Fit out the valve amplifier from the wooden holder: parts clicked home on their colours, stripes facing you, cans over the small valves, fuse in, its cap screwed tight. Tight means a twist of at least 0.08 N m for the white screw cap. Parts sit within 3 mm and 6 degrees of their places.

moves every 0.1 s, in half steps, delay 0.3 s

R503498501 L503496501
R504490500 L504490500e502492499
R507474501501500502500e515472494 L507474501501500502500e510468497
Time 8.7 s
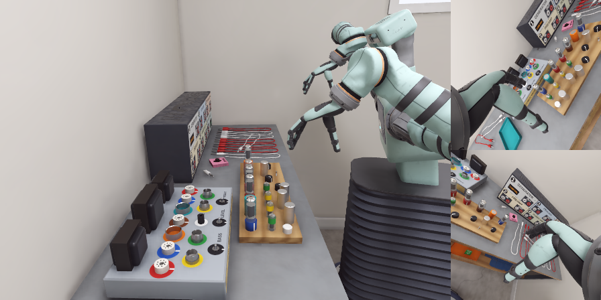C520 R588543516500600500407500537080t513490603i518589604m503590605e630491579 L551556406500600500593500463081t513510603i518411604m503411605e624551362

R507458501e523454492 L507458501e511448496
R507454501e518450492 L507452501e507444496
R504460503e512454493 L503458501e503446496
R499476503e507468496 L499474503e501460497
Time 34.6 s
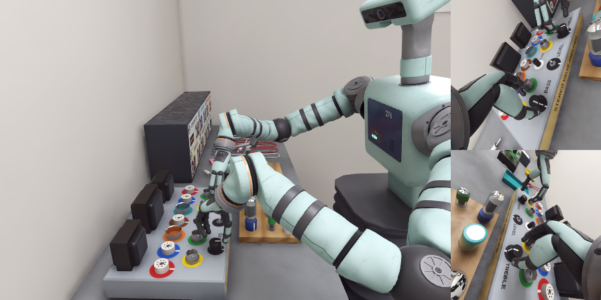C520 R496599436500600500455500411037t512514605i518564606m503564605e552576509 L492599383500600500581500442037t513485605i518436605m504436605e565575324

Rt501510500i500490500m500492500 Lt500490500i500509500m500508500
Rt500513500i500486500m500488500 Lt500487500i500512500m500511500
Rt500512500i500492499m500488500 Lt500489500i500512500m500511500
Rt500504500i500494499m500495500 Lt500494499i499504499m500501500
Rt500502500m500498500 Lt502480493i499513496m500506498
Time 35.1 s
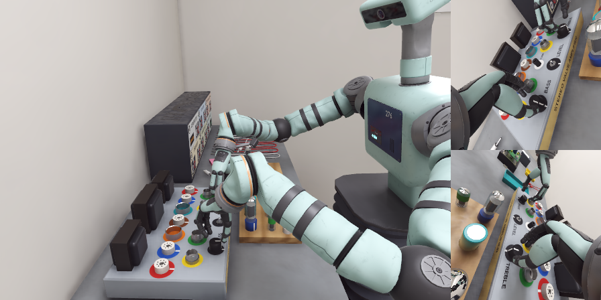C520 R496599436500600500455500411026t513520605i518557606m503559605e552576509 L492599383500600500581500442026t513480605i518441606m504441605e565575323

Rt501507498i500493499m500498499 Lt500499500i500501500m500502500
R503496501t500502500i500499500m500498500 Lt501488495i500509497m500505498
Rt500508498i500496499m500497499 Lt499507502i500497501m500500501
Rt499499500i500503500m500499500 Lt500501500i499500500
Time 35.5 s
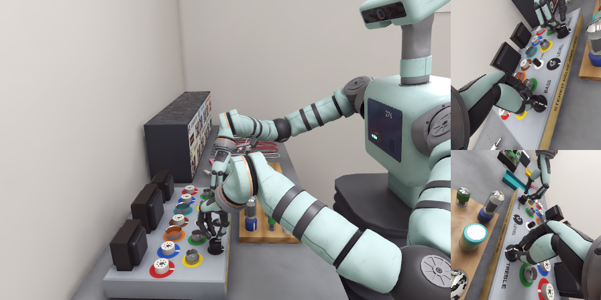C520 R496599436500600500455500411010t513527605i518549605m503551605e552576509 L492599383500600500581499442000t514464602i517454604m504449604e565575323

L501498502t500503502i500498501
Ri500503501 L501506502t500502501
Rt500498501 L503514501t500504501i501498501m500501500
L503522501i500498501
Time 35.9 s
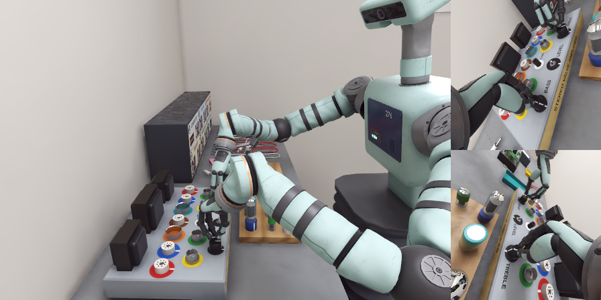C520 R496599436500600500455500411003t513532604i518547605m503549605e552576509 L492599383500600500581500442002t513466603i517453604m504450605e565575323

L503528501
L504528500t499503501i500497501
R497502499 L502528499i500498501m500499501
R497508499 L502528499t501497500i500502500m500501500
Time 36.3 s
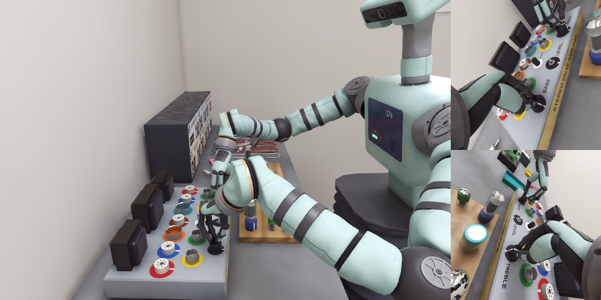C520 R496599436500600500455500411007t512529605i518549605m503549605e552576509 L492601383499600500581500442004t513468603i518453605m504451605e565576324

R497516499 L502526499t501491497i500505498m500502499
R497522499 L502514499t502489496i500507497m500503499
R498530501 L502502499t501491497i500506498
R497530504 L498498501t501494498i500502499
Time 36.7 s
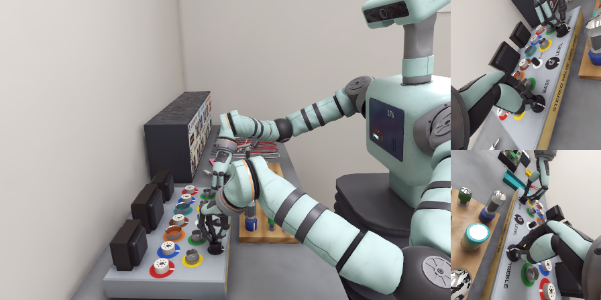C520 R496600436500600500455499411007t512529605i518549605m503549605e552577509 L492601383499600500581501442003t513468603i517453605m504451605e565576324

Lt501497499i500501500
Rt501503499i500504502m500503502 Lt500507503i500494502m500497502
R501526506i500505502 Li500495502
R501514506i500506502m500504502 Lt500506502i500495502
R501502506t501503499 L498498501t500505501i500496501
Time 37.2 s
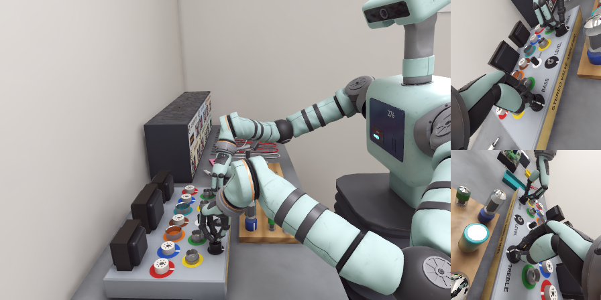C520 R496601435499600498455498411006t512527605i518546604m503547604e553578508 L493601383500600500581500442000t512464602i518456603m504454604e565576324

R500500504t501503499i501506502m500504502 Lm500498501
Rt500501500 Lt500501500i500496501
Rt500499500i501505502m500503502 Li500496501m499497501
Rt500499501i500505502
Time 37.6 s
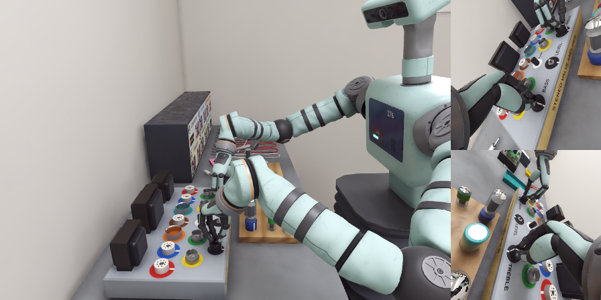C520 R496601436500600499455499411006t513530604i517548605m503549605e552577509 L493601383500600500581500442005t512470604i517453605m504452605e565576324

R501498502t500496501i500509502m500506502 L501496502t500502500i501494501m499495500
R503476505502502499500t500490500i500516501m500513501 L503474505t500508500i501488500m500488500
R504452511502506499500t500486500i499522499m501519500 L505450513t500513500i500485500m500485500
R512450530500518500500t500486500i500512499m500513499 L515440540500502500500t500517500i500485500m501485500e474480515
R521462550498530501500i500503499m500505499 L523442567i500491500
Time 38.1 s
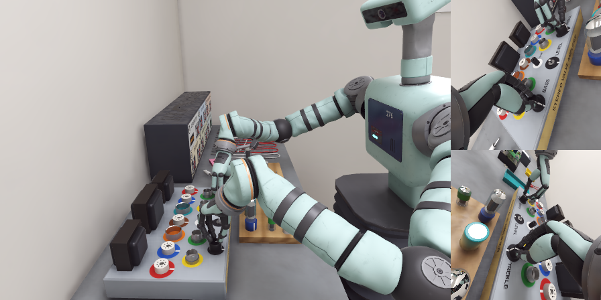C520 R496601436500600500455500411008t513529605i518550606m504551606e552577509 L493600383500600500581500442010t512471604i518449606m503450605e565575324

R523472563500534500500 L528448583500502500500
R522478564500534500500i500497500e520498548 L528454587
R520482560500534500500m500499500 L527456586502502499500
R519482558499534498500i500499500 L526458579
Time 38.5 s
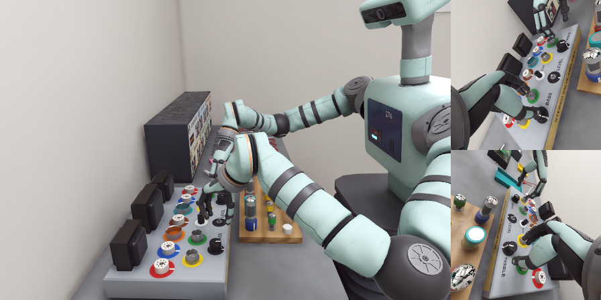C520 R498592442500600500443500418040t513515605i518568606m504567606e553573516 L495589391500600500581500441042t512487605i518432606m504433605e559570326

R520482557499534498500 L522466565500502500500
R523482558502536499500 L517476548
R521482559502536499500 L511486524
R520480557500534500500
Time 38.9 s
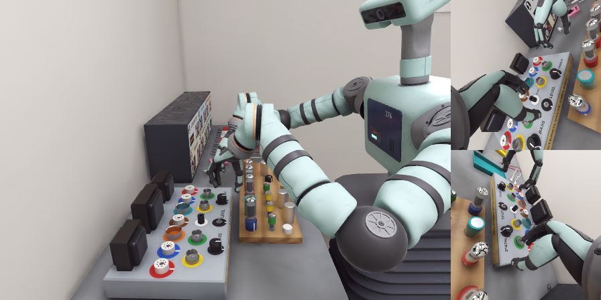C520 R502588456500600500424499435040t513513605i518566606m504566606e558572528 L500580410501600500580499440046t512490604i518431606m504431605e550565335

R519480556500534500500 L502498499
R519482556502534499500e523480533
R520482557501534497500e525480532
R521482559499534498500
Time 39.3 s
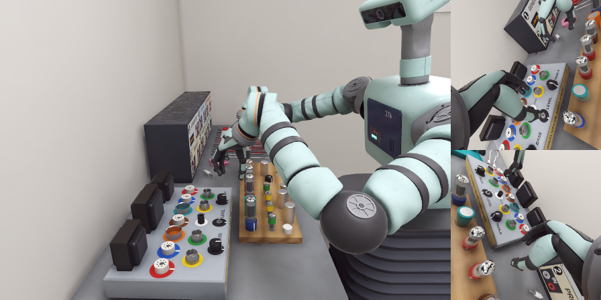C520 R506584469499600500409499458040t513513605i518565606m504566606e563567538 L502577416501600500580499440046t512490604i518431606m504431605e547562339

R520480557500534500500
R521482555502534499500
R515486544502528499500
R512488530502518499500
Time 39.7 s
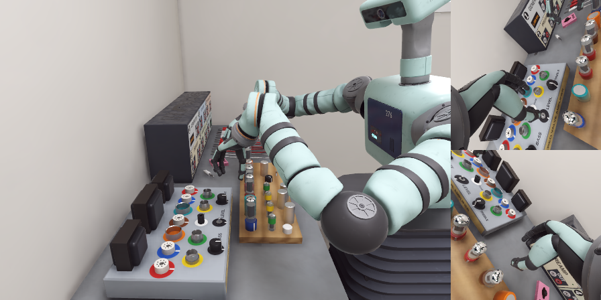C520 R510580482500600499401500484040t513513605i518565606m504566606e569562547 L502577416501600500580499440046t512490604i518431606m504431605e547562339

R507492517502510499500
hold
R502496499500500500500
hold
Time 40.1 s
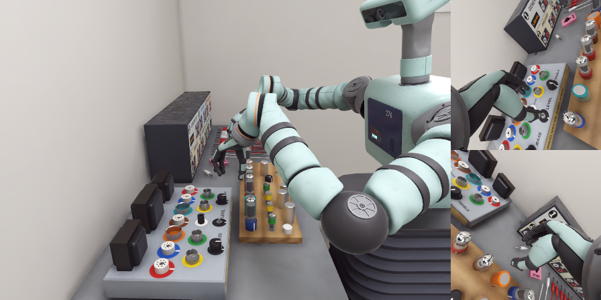C520 R513578491500600500400500503040t513513605i518565606m504566606e574555552 L502577416501600500580499440046t512490604i518431606m504431605e547562339

hold
hold
R503498496
R502498495 L503498496
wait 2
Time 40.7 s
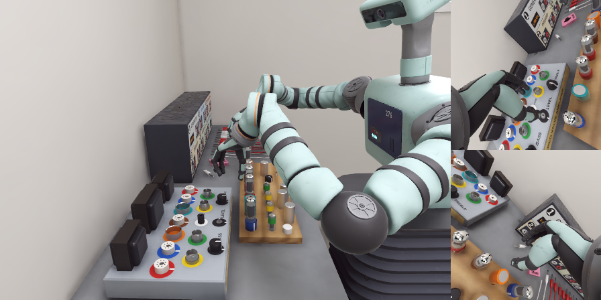C520 R514577493500600500400500506040t513513605i518565606m504566606e574555553 L502577416501600500580499440046t512490604i518431606m504431605e547562339

hold
B496501500
B484503500
B469506500
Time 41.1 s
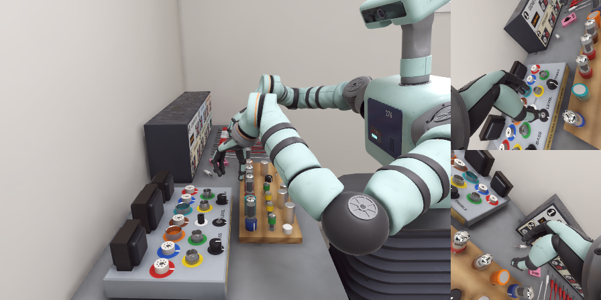C520 R514577492500600500400500506040t513513605i518565606m504566606e574555552 L502577416501600500580499440046t512490604i518431606m504431605e547562339

B457508500
B451509500
B452509500
B459507500
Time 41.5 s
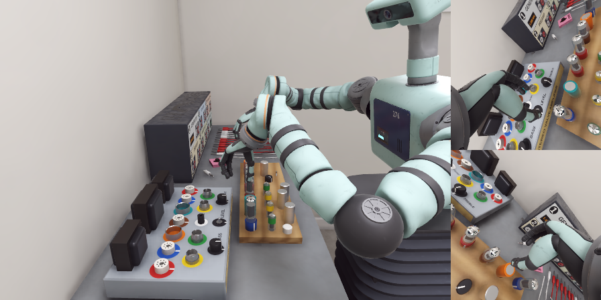C520 R522578490501600500400501506040t513513605i518565606m504566606e581554551 L510578414501600500580499440046t512490604i518431606m504431605e554562337

B472505500
hold
hold
hold
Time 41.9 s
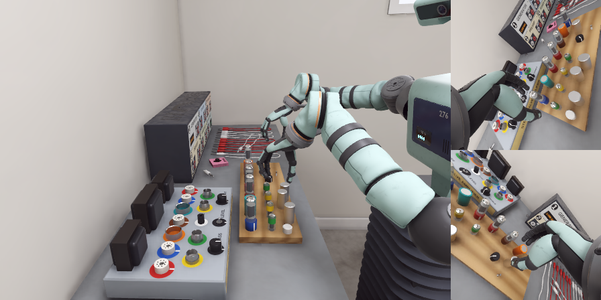C520 R544576485499600500400499506040t513513605i518565606m504566606e601555546 L533576409500600500580500439046t512490604i518431606m504431605e574562333

hold
hold
hold
hold
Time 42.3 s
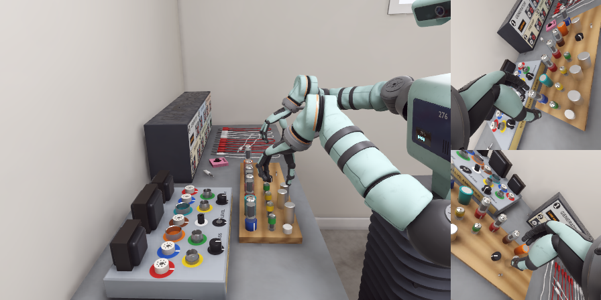C520 R542578485501600500400501506040t513513605i518565606m504566606e603555545 L530578409501600500580499440046t512490604i518431606m504431605e577562332

hold
hold
hold
R497526499500504500500 L485506506
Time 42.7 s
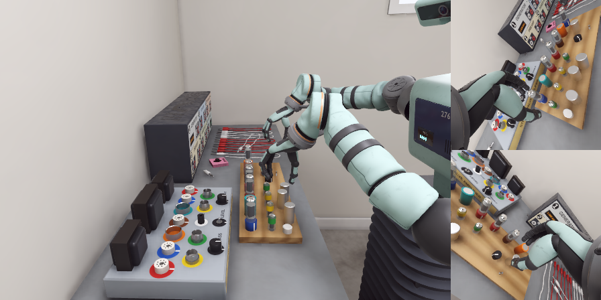C520 R544577485500600500400500506040t513513605i518565606m504566606e604555545 L533577409500600500580500440046t512490604i518431606m504431605e577562332

R490558499500508500500 L464518513
R482584501500510500500 L445528521
R478594501501512502500 L434534525
R482582501501510502500 L444530522
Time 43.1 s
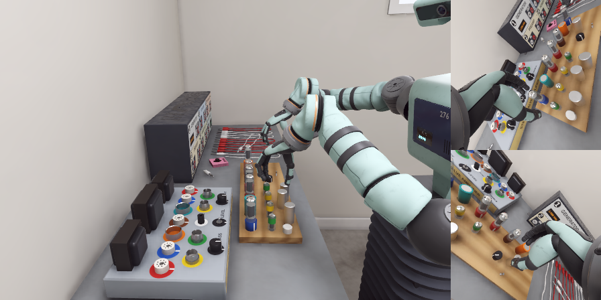C520 R542582485500600500400500508040t513513605i518565606m504566606e604556545 L529579410501600500580499440046t512490604i518431606m504431605e576563333

R488560500500508500500 L462520514
R496528497 L483506507
R502506499
hold
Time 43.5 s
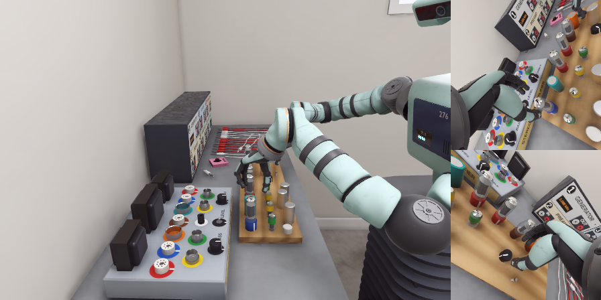C520 R538601485501600500401501516040t513513605i518565606m504566606e605568542 L516586415502600500580499440046t512490604i518431606m504431605e574566342

L502498499501500502500
hold
R501496497
hold
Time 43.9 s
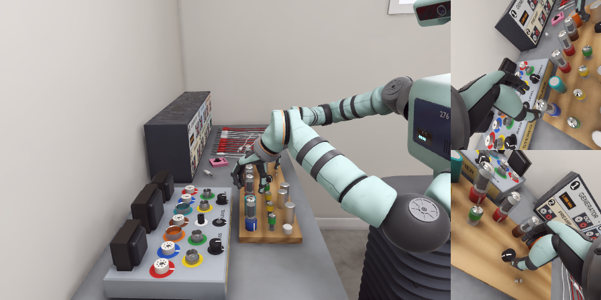C520 R537603485500600500401500517040t513513605i518565606m504566606e605571541 L515586415501600500580499440046t512490604i518431606m504431605e573566344

L503496498500490500500
L503496496500480500500
L502496499500472500500
L502496499500466500500
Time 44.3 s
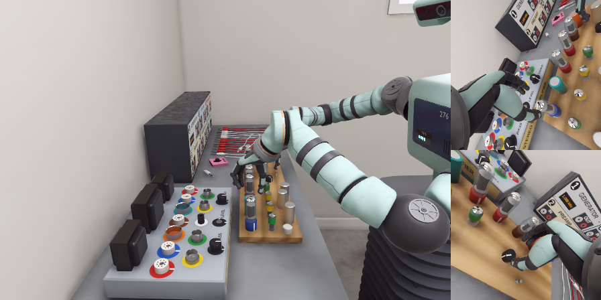C520 R537603485501600500401501517040t513513605i518565606m504566606e605571541 L515587415500600500580500440046t512490604i518431606m504431605e573567344

L502498499500466500500
L502498499501466502500
L502496499499464503500
L503496498498464501500
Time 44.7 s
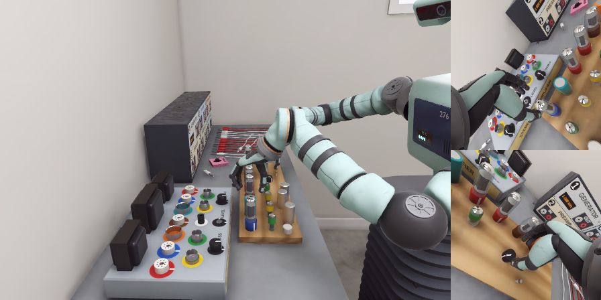C520 R537603485501600500401500517040t513513605i518565606m504566606e605571541 L515587415500600500592500460046t512490604i518431606m504431605e573566345

L503496498500464500500
L502496499500464500500
L502496499500464500500
L503498498500464500500
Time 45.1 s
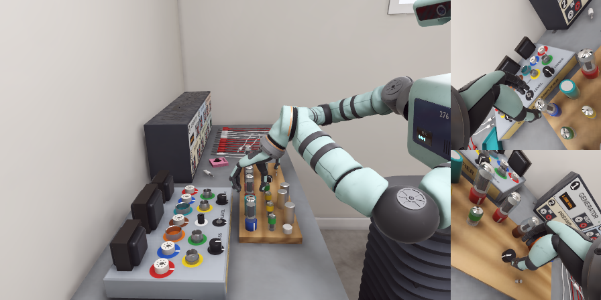C520 R537603485501600500401500517040t513513605i518565606m504566606e605571541 L515587415500600500599500486046t512490604i518431606m504431605e571565347

L503496498500464500500
L502496499500464500500
L502498499500464500500e495500532
L503496498500464500500
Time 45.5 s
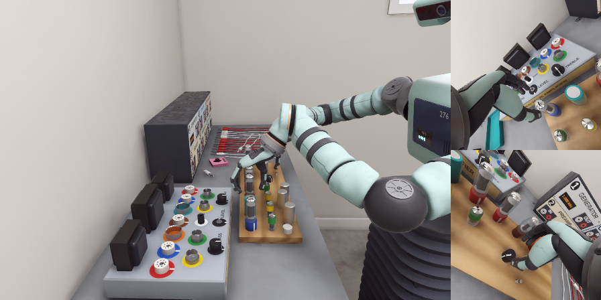C520 R537603485501600500401500517040t513513605i518565606m504566606e605571541 L515587415500600500599500511046t512490604i518431606m504431605e570563352

L503496498500466500500
L501498497498466501500
L502496499498464501500e491474525
L503496498500464500500e488458520
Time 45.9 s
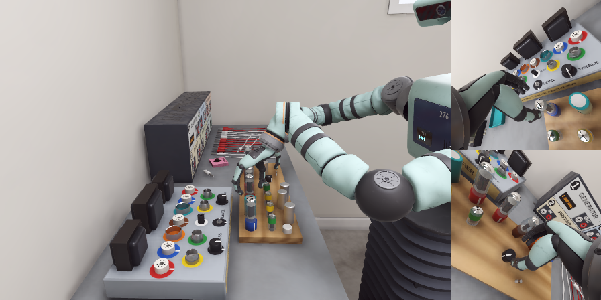C520 R537603485501600500401500517040t513513605i518565606m504566606e605571541 L515586415500600500591500541046t512490604i518431606m504431605e568562358

L503496498500464500500e490452519
L503496496500464500500e491450521
L503496496500464500500e493448524
L503496498502464499500e495436528
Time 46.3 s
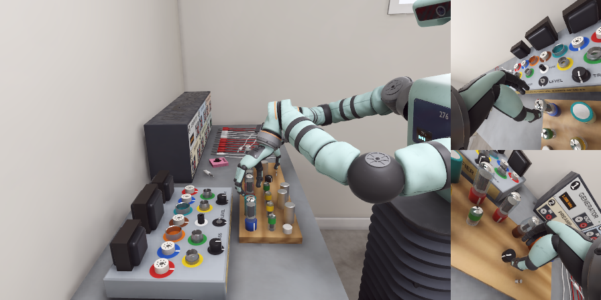C520 R537603485501600500401500517040t513513605i518565606m504566606e605571541 L514587415500600499577500564046t512490604i518431606m504431605e566556363

L504496500502466499500e499410535
L503496498500466500500e507402542
L502492495501472502500e509426541
L502492495501480502500e507460533
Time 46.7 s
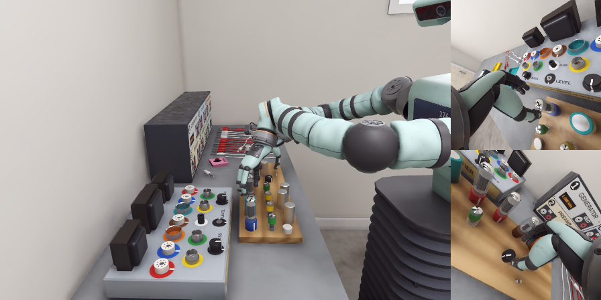C520 R537603485500600500401500517040t513513605i518565606m504566606e605571541 L515587415501600499557500582046t512490604i518431606m504431605e565543368

L503496496500490500500e504484523
hold
hold
L503498498500500500500
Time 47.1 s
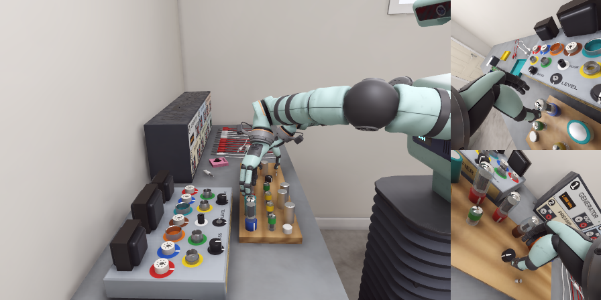C520 R537603486501600500401500517040t513513605i518565606m504566606e605571541 L515586415500600500540501592046t512490604i518431606m504431605e566526376

L503498498500502500500
L502496499500510500500
L501496497500520500500
L503496496500528500500
L503496498500534500500
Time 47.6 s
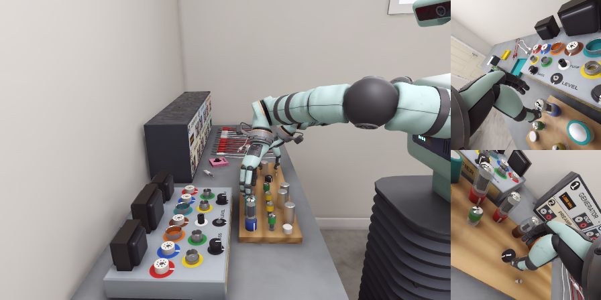C520 R537603485501600500401500517040t513513605i518565606m504566606e605571541 L515587414500600499539501592046t512490604i518431606m504431605e566525377

L503498496502536499500
L503498498502536499500
L503496498500536500500
L503498498500536500500
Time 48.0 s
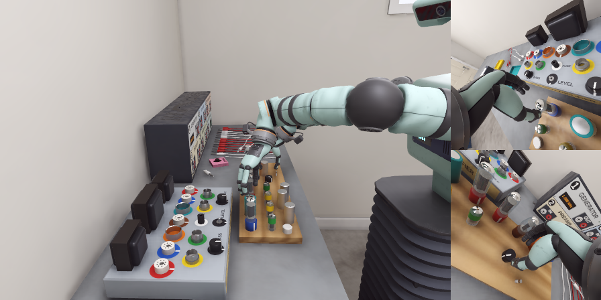C520 R537603485501600500401500517040t513513605i518565606m504566606e605571541 L514586415500600499557501582046t512490604i518431606m504431605e566526371

L503498498501536502500
L503498496500536500500
L503496496500536500500
L503496498502534499500
